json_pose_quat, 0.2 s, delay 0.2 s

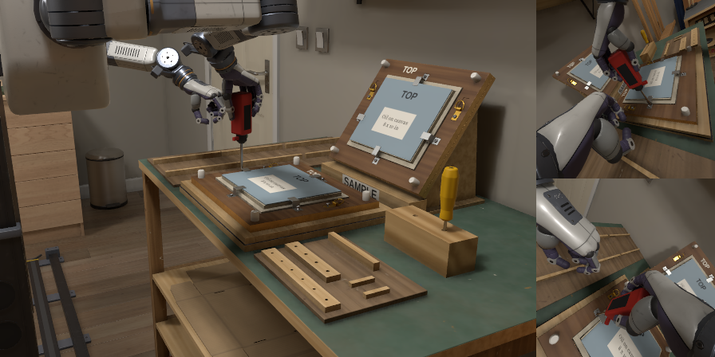R 498 148 212, 1 -6 -100, 90 43 -2, 35, tips 16 21 124, 22 72 125, 5 72 125, -13 71 121, -27 68 110. L 470 270 161, 9 -24 -97, -63 74 -24, 5, tips 17 -33 106, 18 -61 108, 6 -43 74, -9 -40 65, -22 -39 59. Base. Camera -81 -1177 493, 43 85 -30, 89 -45 0
{"right": {"position": [0.498, 0.148, 0.212], "rotation": [0.018, 0.535, 0.844, -0.022], "gripper": 0.035, "thumb": [0.016, 0.021, 0.124], "index": [0.022, 0.072, 0.125], "middle": [0.005, 0.072, 0.125], "ring": [-0.013, 0.071, 0.121], "little": [-0.027, 0.068, 0.110]}, "left": {"position": [0.470, 0.270, 0.161], "rotation": [0.004, -0.339, 0.932, -0.127], "gripper": 0.005, "thumb": [0.017, -0.033, 0.106], "index": [0.018, -0.061, 0.108], "middle": [0.006, -0.043, 0.074], "ring": [-0.009, -0.040, 0.065], "little": [-0.022, -0.039, 0.059]}, "base": [0.000, 0.000, 0.000]}

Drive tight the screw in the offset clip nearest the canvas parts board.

{"right": {"position": [0.499, 0.149, 0.220], "rotation": [0.019, 0.535, 0.844, -0.022], "gripper": 0.020, "thumb": [0.019, 0.068, 0.102], "index": [0.020, 0.045, 0.116], "middle": [0.005, 0.060, 0.121], "ring": [-0.012, 0.062, 0.119]}, "left": {"position": [0.469, 0.270, 0.161], "thumb": [0.017, -0.033, 0.105], "middle": [0.006, -0.043, 0.073], "ring": [-0.009, -0.040, 0.066]}}
